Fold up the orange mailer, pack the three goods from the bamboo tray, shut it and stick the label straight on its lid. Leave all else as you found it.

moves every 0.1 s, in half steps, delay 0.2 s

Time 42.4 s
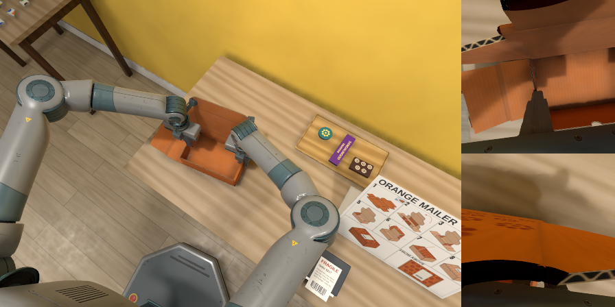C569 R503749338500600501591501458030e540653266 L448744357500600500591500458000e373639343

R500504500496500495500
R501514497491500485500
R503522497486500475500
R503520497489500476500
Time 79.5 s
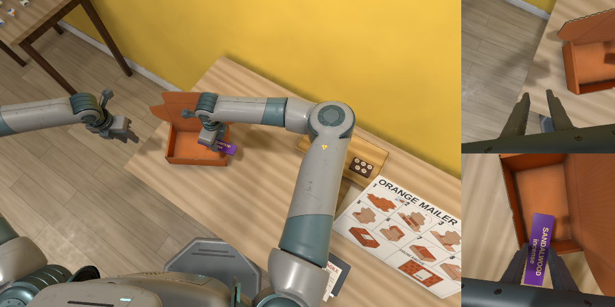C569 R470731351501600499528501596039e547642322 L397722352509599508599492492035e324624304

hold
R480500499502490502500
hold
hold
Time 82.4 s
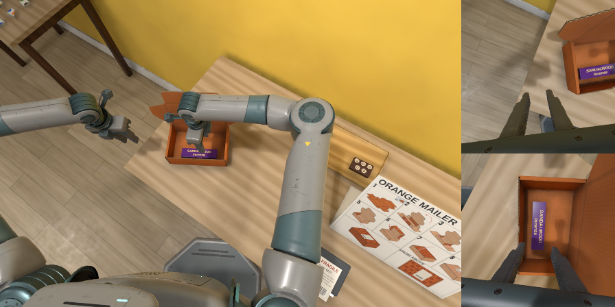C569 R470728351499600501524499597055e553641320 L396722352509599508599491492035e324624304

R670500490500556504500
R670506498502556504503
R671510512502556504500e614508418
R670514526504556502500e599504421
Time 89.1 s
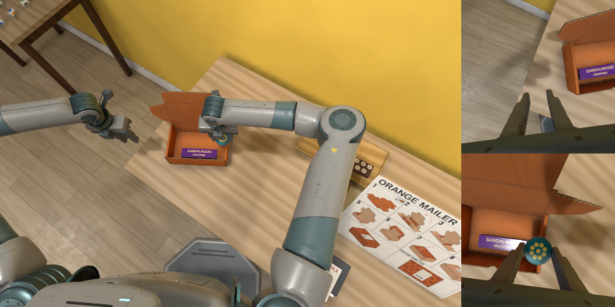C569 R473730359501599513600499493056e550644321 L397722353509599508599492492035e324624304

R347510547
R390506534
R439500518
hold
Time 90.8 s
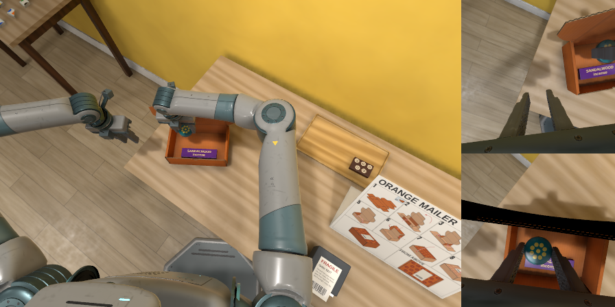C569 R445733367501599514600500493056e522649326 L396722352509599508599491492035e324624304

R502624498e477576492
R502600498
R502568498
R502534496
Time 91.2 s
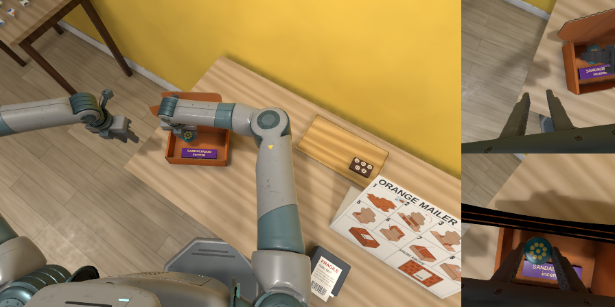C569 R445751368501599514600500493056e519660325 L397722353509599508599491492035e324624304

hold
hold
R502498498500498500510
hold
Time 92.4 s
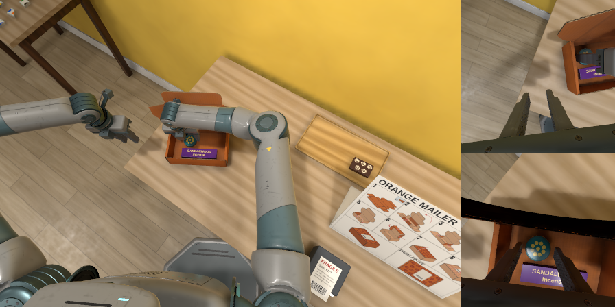C569 R445744367501599515600500494067e521657326 L397722352509599508599491492035e324624304

R590396470500462500500e610432490 Le504502504
R629438457500444500500e649456477
R651470449498434500504e666478464
R660490445498428500500e673492450
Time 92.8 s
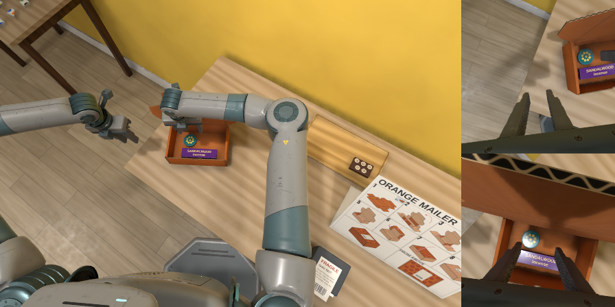C569 R459728363498599515599500515073e536644325 L397722352509599508599491492035e324623304

R662498444498426500500e670496438
R662502442500426500500e663494426 Le504498504
R664502442500428498505
R665502446500428498500
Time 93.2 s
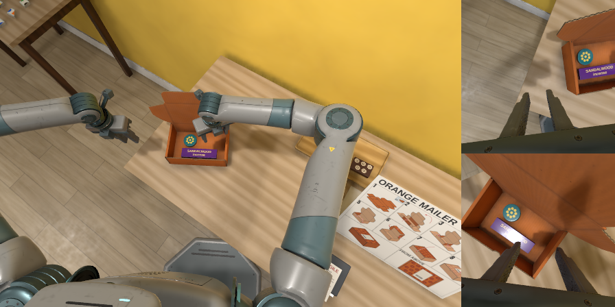C569 R482727356492599513587500549073e564642315 L397722352509599508599491492035e324623304

R667504452498428498500
R668506460498428500500
R668510466498428500505e611504394 Le504500504
R668510470500426500500e597502397 L500498498e502508504
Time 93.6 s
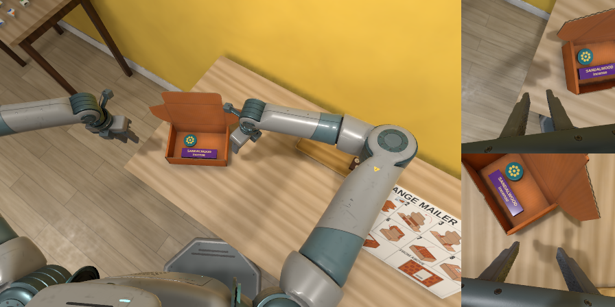C569 R509728348488599509561500579078e588642299 L397722352509599508599491492035e324623304

R669510474500426498500e585504400
R671510476500426498500e573508405
R671510476500426498504e564506411
R671510476500426500500e552506418
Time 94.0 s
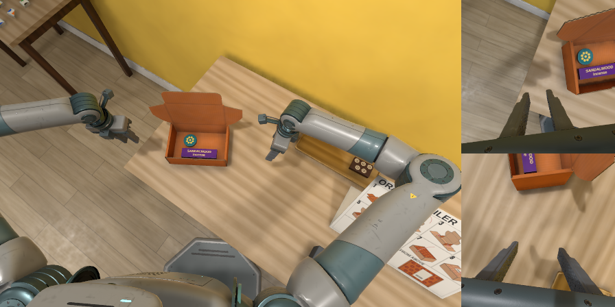C569 R536730344486599504524500597083e604643282 L397722352509599508599492492035e324624304

R671510476500428500503e543504427
R671510476500428500500
R671510476500426498500
R671510476502426498500
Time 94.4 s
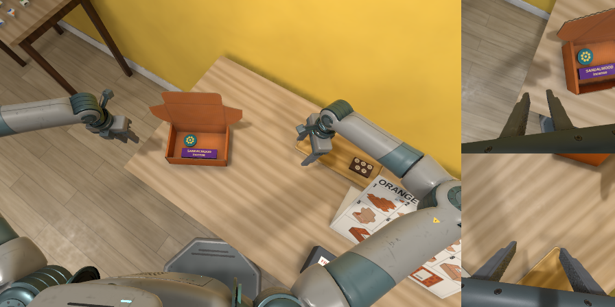C569 R564732340485599497484500599090e612644268 L397722352509599508599492492035e324624304

R671508476502426498505e516508467
R673510476502426498500e512504473
R671510476500426498500e505506486
R673510476500428498500e502506498
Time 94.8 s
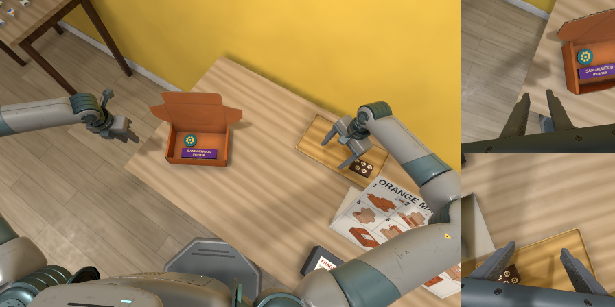C569 R592733337487599492446500584095e615645261 L397722352509599508599492492035e324624304

R663508478500430498500
R617506484500450498500
R564500491502470498503
R522498496502488498500
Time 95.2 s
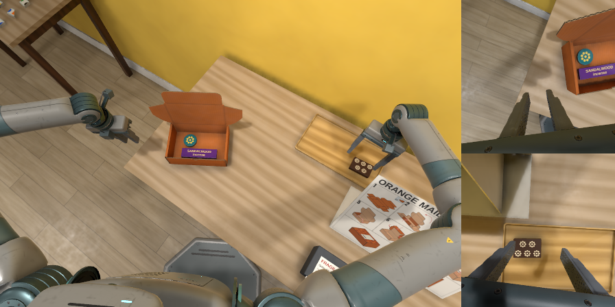C569 R618735333491599488419500558095e616646259 L397722352509599508599492492035e324624304

hold
hold
hold
hold
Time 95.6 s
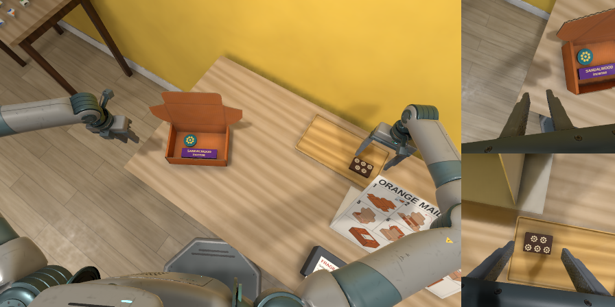C569 R621736333492599488416500554098e616646259 L397722352509599508599492492035e324624304

hold
hold
hold
R494494500
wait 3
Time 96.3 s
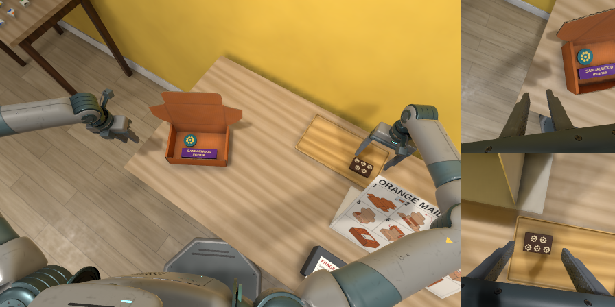C569 R621735333492599488416500554098e616646259 L397722352509599508599492492035e324624304

hold
R498532498
R500568496
R500598496
R500602496
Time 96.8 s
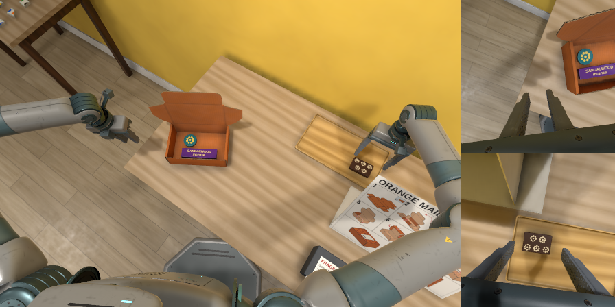C569 R621739333492599488416500554098e615648260 L397722352509599508599492492035e324624304

R500582496e486530523
R498554496
R500526496
R498510498502500500493
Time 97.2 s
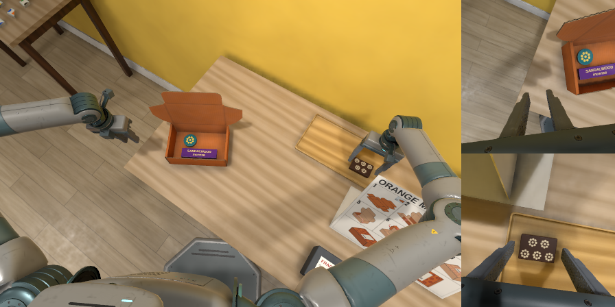C569 R621754333492599488416500554098e614653264 L397722353509599508599492492035e324624304

hold
R498498498502500500493
hold
R498496498500500500493
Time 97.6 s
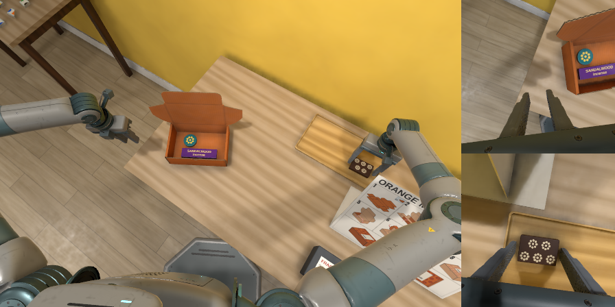C569 R621756333492599488416500554085e613654264 L397722352509599508599492492035e324624304

hold
R498496498500500500493
hold
R498488498
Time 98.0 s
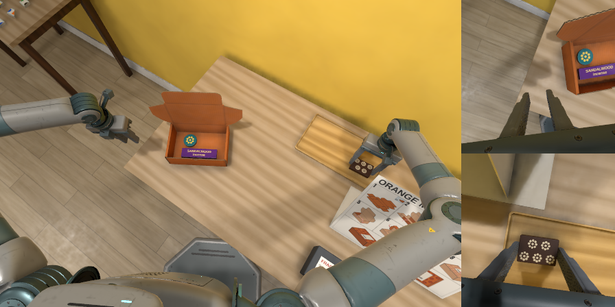C569 R621756333492599488416499554079e613654264 L397722352509599508599492492035e324624304

R496440498
R486390501500504500500
R446372504500524500500
R400388509500546500500e509456485 Le504502504
R357426514498566500500e502468498
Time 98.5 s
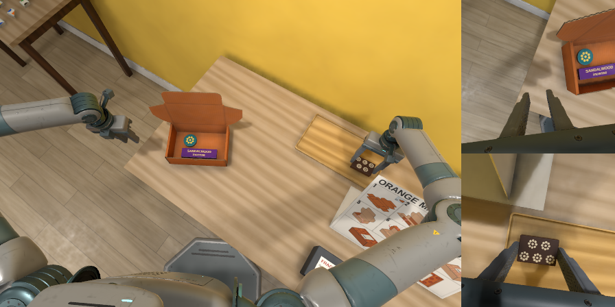C569 R620746333492599489416499555079e616649260 L397722352509599508599492492035e324624304

R333456518498578500500e495480512
R321476521498584500500e490490525
R317484521500586502500e485494537
R317486521500586502500e479494548
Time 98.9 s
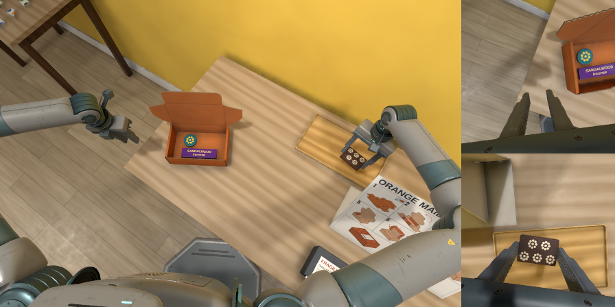C569 R598734336489599492441500581079e616645260 L397722352509599508599492492035e324624304

R317484519500586502500e474494556
R317484519500586502500e467494569
R317486521500586502500e459494577
R319486521500588502500e450496588
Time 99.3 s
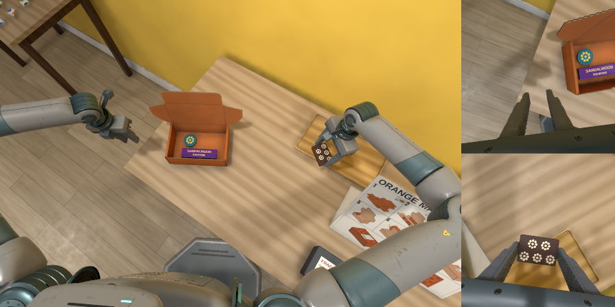C569 R569732340487599498485500599079e612643267 L397722352509599508599492492035e324623304

R319486519500588502500e439498599
R321484521500588502500e423494608
R321486521500586502500e414496612
R321486523500586502500e398498617
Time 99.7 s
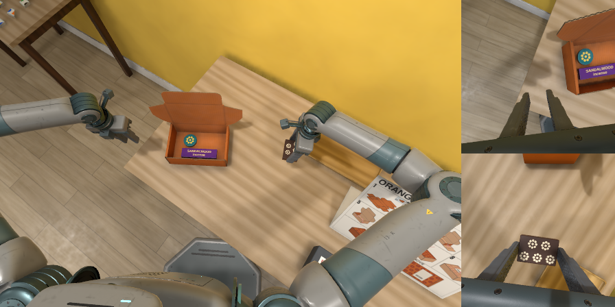C569 R540730344488599505533500594079e603642282 L397722352509599508599492492035e324623304

R323488527500586502500e384500618
R326494536500588502500e364502620
R331500548502588502500
R334504560502588500500
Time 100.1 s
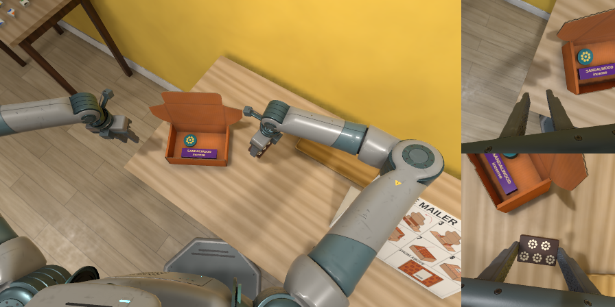C569 R511728348491599510573500568079e586642301 L397722352509599508599492492035e324623304

R336508568502588500500
R339510570502586502500e320520585
R348512567502582502500e322520569
R391506548502560502500
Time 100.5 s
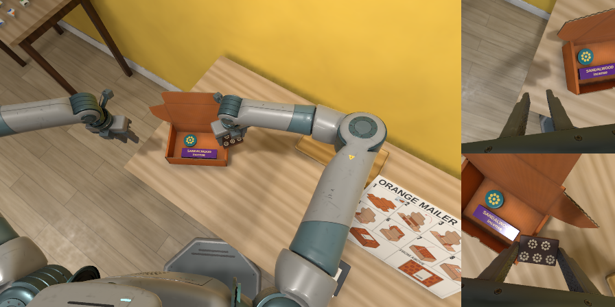C569 R484729358498599513597499525079e558644318 L397722352509599508599492492035e324624304

R440502524
hold
hold
hold
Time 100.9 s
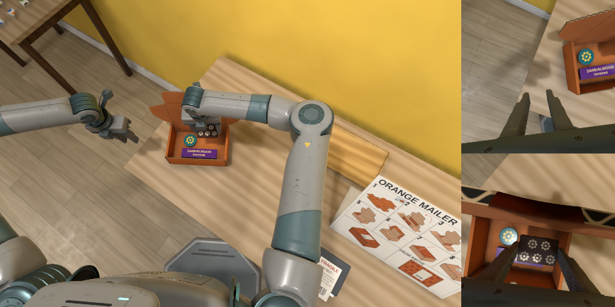C569 R466731366501599514600499494079e542645323 L396722352509599508599491492035e324624304

hold
hold
hold
R506500498
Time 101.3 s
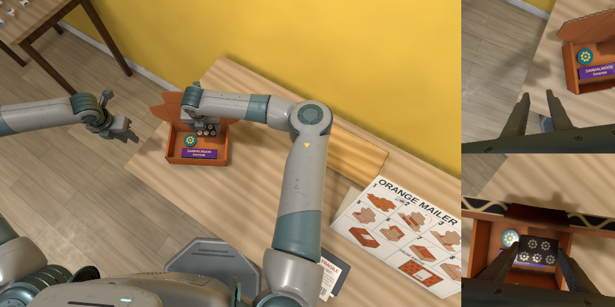C569 R467731366501599514600500493079e542646323 L397722352509599508599492492035e324624304

hold
hold
hold
hold
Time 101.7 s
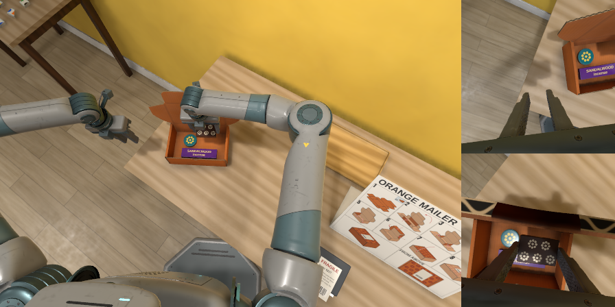C569 R467731366501599514600500493079e543646323 L396722352509599508599491492035e324624304

R502540498
R502584498
R502620498
R502626500e482580495
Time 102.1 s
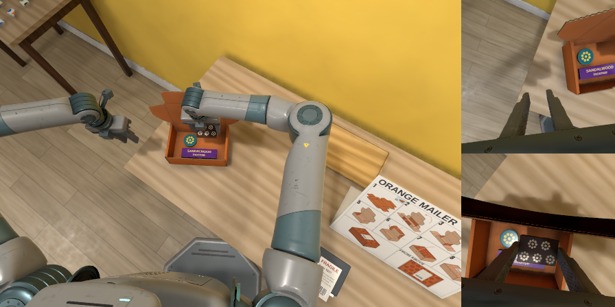C569 R467736366501599513600500493079e542649323 L396722352509599508599491492035e324624304

R502600498e484562495
R502568498e486540497
R502534496
hold
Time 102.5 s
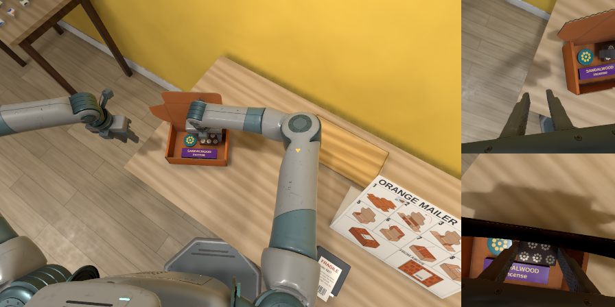C569 R467755366501599513600500493079e540660323 L396722353509599508599491492035e324623304

hold
R502498498500500500511
hold
hold
